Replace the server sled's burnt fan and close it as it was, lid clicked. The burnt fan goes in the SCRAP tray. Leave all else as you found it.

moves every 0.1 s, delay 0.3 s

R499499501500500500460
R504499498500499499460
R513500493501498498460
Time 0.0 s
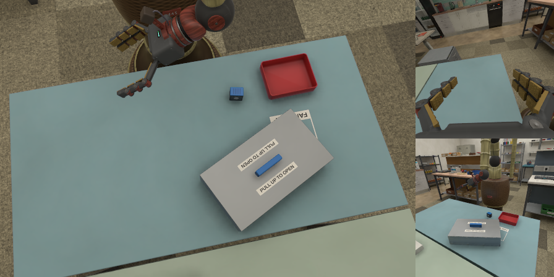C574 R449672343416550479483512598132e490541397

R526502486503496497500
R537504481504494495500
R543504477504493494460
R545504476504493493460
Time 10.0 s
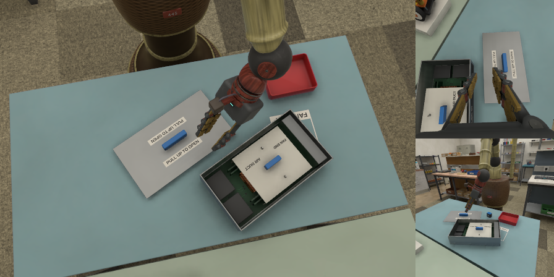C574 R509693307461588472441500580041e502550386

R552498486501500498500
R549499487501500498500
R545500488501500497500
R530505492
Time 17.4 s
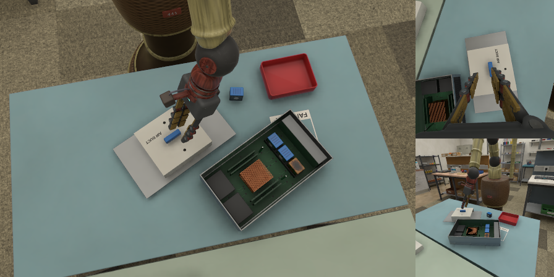C574 R489695313471593479453505588038e488545386

R529498494498516490500
R530498493499515489500
R530499494499515489500
R530498493498516490500
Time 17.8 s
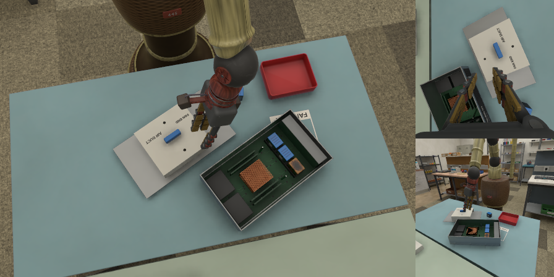C574 R503695309478596483477512597041e492546384

R530499494498516490500
R530498493498515490500
R530498494499515490500
R530498493499516490500
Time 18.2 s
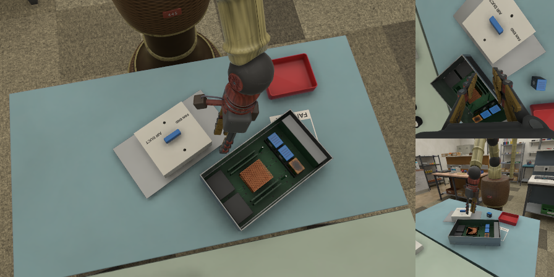C574 R516696306488598484503516599041e495548382

R530498493498516490500
R530498493498515489500
R530498494498515489500
R530497493498516490500
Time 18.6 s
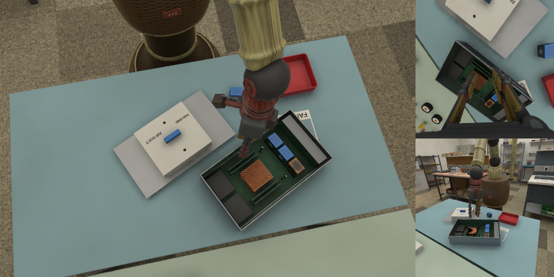C574 R530696303498599484528516595041e499551381

R530497493498516490500
R530498493498515490500
R529498494499515490500
R530498494499516490500
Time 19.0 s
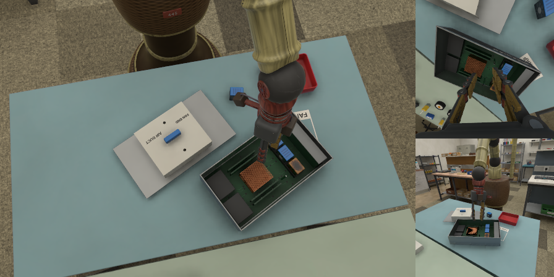C574 R543695300508598480551513585041e502553381

R530499493498516490500
R527507494498514491500
R523515496498512492500
R514518497499507494500
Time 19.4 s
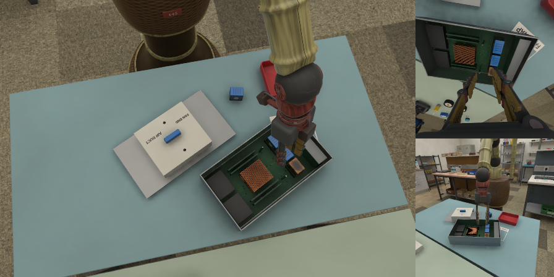C574 R557695296516596475571506570041e506556380

R504517499
R498509500
hold
hold
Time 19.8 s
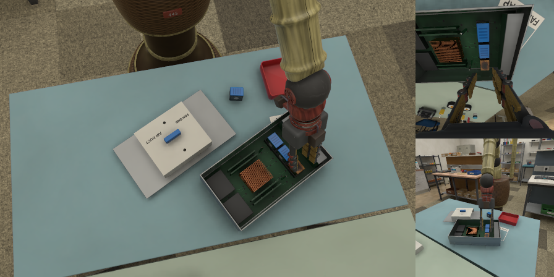C574 R565702294521593471581500559041e511562379

hold
hold
hold
hold
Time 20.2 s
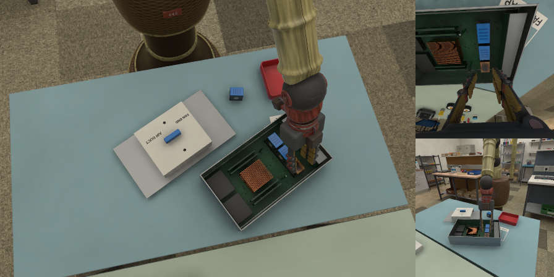C574 R565704294521593471581500559041e511563378

hold
R500505501500501500500
R500512501
R500518501
R500518500
R499515501
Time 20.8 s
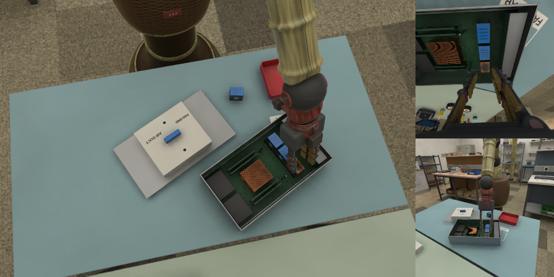C574 R565705294521593471581500559041e512564378

R498511501
R498505501
hold
hold
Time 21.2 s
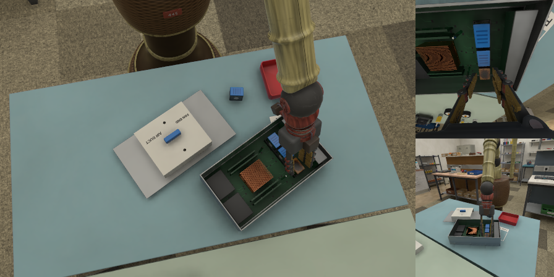C574 R566713294521593471581500558041e513570375

R499498501500500500460
hold
hold
hold
hold
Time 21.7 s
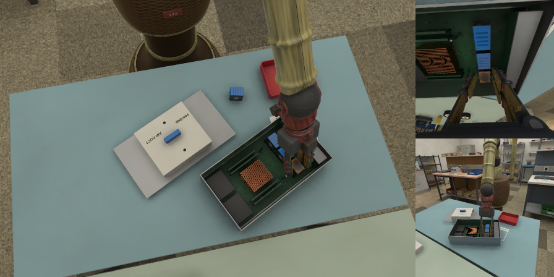C574 R565715294521593471581500558041e514571375

hold
hold
hold
hold
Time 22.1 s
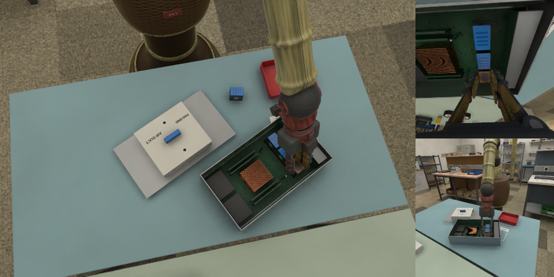C574 R565715294521593471581500558028e514571375

hold
hold
hold
R499486501
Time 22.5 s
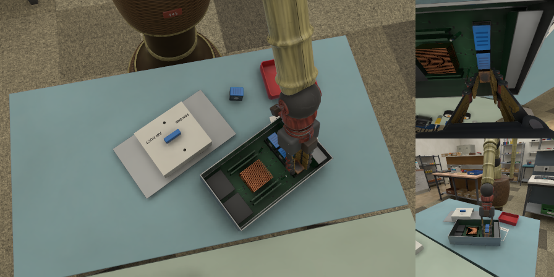C574 R565715294521593471581500558027e514571375

R499473501
R499456502
R498448507
R497453522500497500500
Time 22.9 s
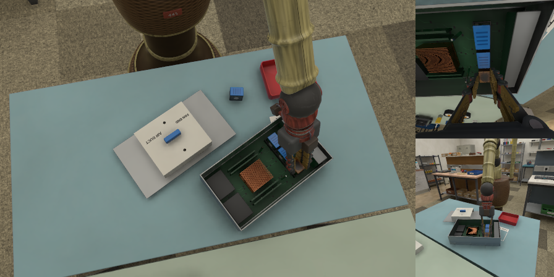C574 R565712294521593471581500558027e513570375

R497466537500493500500
R497482549500491500500
R497493555501490501500
R496499558501489501500
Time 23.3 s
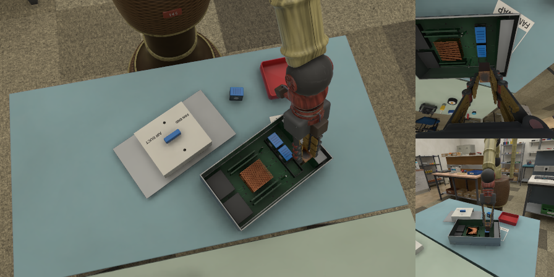C574 R565693300522593471579500561027e510556383

R496500558501489500500
R495500558501489500500
R496499559501489500500
R496500558501489500500
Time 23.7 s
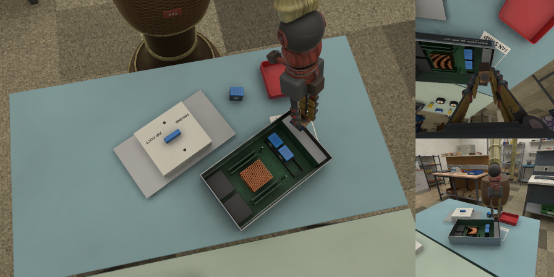C574 R564690323525593474570501572027e507545395

R496505556501489500500
R497517546501491500500
R498529535501494500500
R499530519501496500500
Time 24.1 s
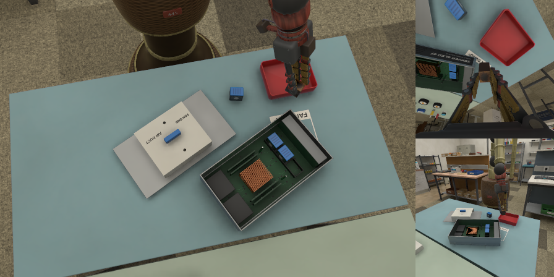C574 R563691347529593478558501582027e503540408

R499522507
R498510502
hold
hold
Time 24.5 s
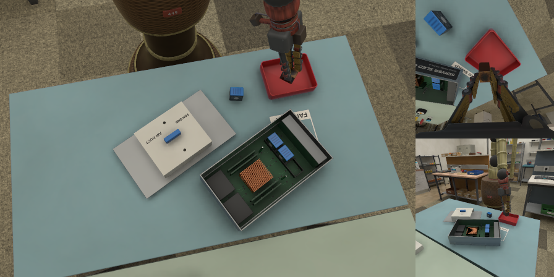C574 R562702360530594482551500586027e502548414

hold
hold
hold
R499499500
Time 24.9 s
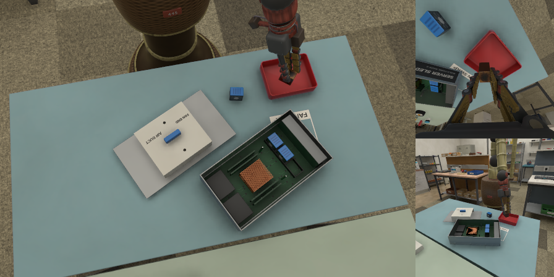C574 R562704360531593482551500586027e502550414

R499499500
R499499501
hold
hold
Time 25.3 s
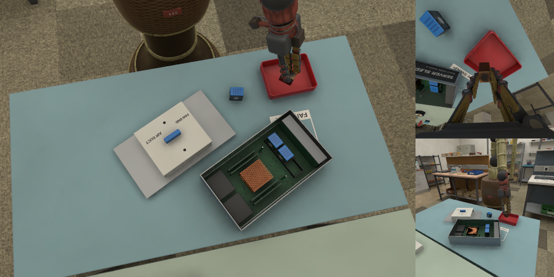C574 R562704360531593482551500586027e502550414

hold
R502498508
R504500515
R505509517
R504518513
R502521507
